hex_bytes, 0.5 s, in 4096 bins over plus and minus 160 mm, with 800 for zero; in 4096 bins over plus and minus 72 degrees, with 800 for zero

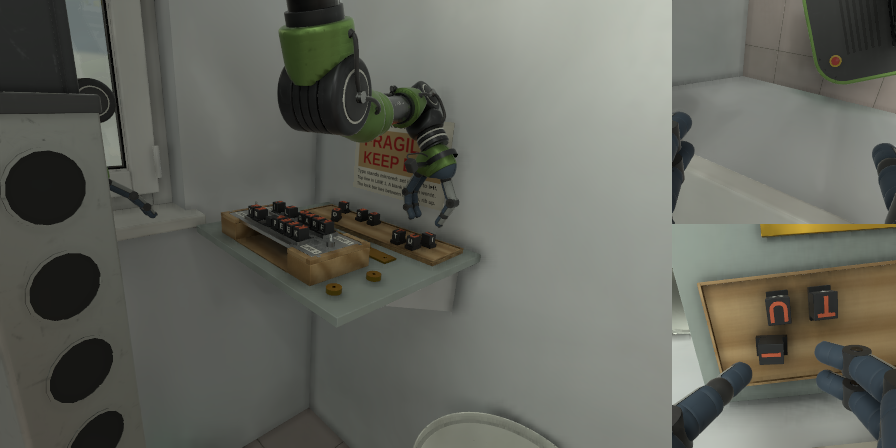R 208 233 795, -3 100 3, -66 -4 75, 46, tips 0 -32 146, 12 31 147, -12 31 146. L -418 257 696, 24 94 25, -65 34 -67, 126, tips 0 75 145, 12 -74 147, -12 -74 147. Base. Camera 309, 1 31 95, 100 -4 0

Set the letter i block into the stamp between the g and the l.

7FC7E98007F67F8808A2C800800800800800800800800800800800800800800800000800800800800800800800800800800800800
